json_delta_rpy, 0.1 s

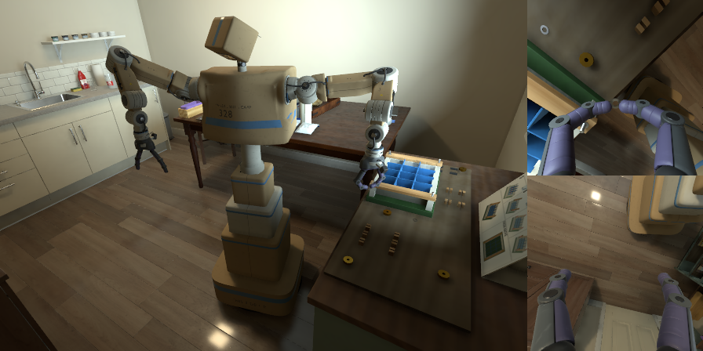R 296 -367 148, 0 0 -100, 0 100 0, 126, tips 0 -74 146, 0 74 147. L 217 555 109, 0 0 -100, 50 -87 0, 9, tips 0 13 130, 0 -12 131. Base. Camera 1204 469 713, -82 -28 -49, -29 96 -6

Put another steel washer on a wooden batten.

{"right": {"position": {"x": 1.0, "y": -2.5, "z": -1.3}, "rotation": {"roll": 0.2, "pitch": 0.1, "yaw": 0.0}}, "left": {"position": {"x": 1.0, "y": -2.6, "z": 1.5}, "rotation": {"roll": 0.2, "pitch": 0.1, "yaw": 0.0}, "grip": 0.00}, "base": {"forward": -4.1, "left": 6.3, "turn_left": 0.0}}
